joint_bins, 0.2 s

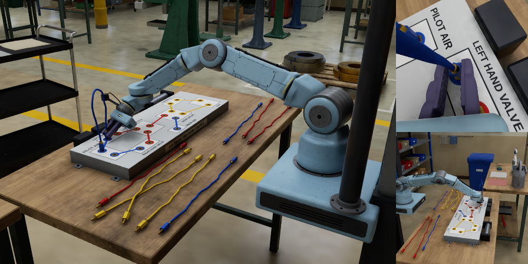R joints 9 71 23 60 -119 -56 -95, 771 167 69, 21 80 -56, 97 -26 0, 17. Torso joints 569. Base. Camera -181 1164 685, 46 -79 -42, -86 -50 1

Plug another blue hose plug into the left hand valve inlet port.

128 128 128 128 128 128 128 87 128 128 128 128
